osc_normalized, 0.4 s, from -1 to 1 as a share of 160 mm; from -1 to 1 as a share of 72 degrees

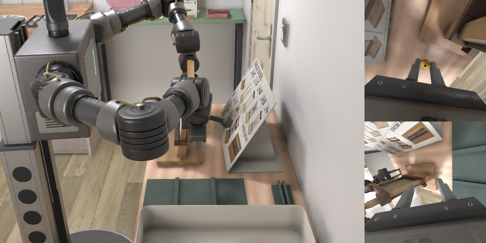R 453 -168 170, 4 64 -76, -5 -76 -65, 60. L 459 200 55, 0 0 -100, -100 -9 0, 26. Base. Camera 349 -1348 840, 4 88 -47, 100 -7 -3

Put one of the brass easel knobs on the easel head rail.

[0.000, 0.000, 0.000, 0.000, 0.000, 0.000, -0.08, -0.004, 0.005, 0.009, 0.000, 0.000, 0.000, 1.00, 0.000, 0.000, 0.000]
